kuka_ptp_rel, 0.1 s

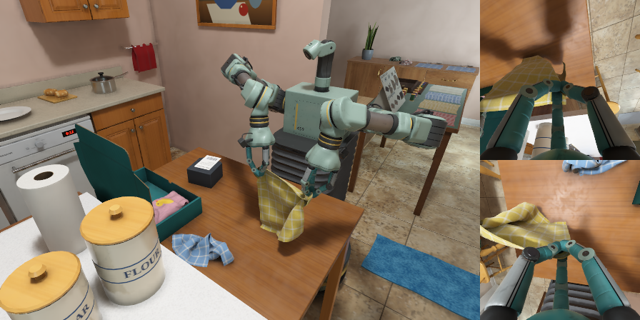R joints 126 5 -118 74 -74 79 -24, 563 42 223, 17 17 -97, -48 -84 -23, 0, tips 0 -4 146, 5 3 149, -6 8 149. L joints 111 40 -91 87 -115 112 111, 566 223 221, 17 -11 -98, -16 98 -13, 0, tips 0 5 147, 6 -1 144, -6 -10 145. Torso joints 254. Base. Camera 1215 463 710, -69 -53 -50, -61 80 -1

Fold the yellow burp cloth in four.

R: PTP_REL {A1 -0.20, A2 0.99, A3 -0.30, A4 3.68, A5 -0.98, A6 -2.38, A7 3.30}
R: GRIP(51.5)
L: PTP_REL {A1 -1.23, A2 0.72, A3 0.17, A4 2.68, A5 -0.27, A6 -0.57, A7 2.16}
L: GRIP(36.3)
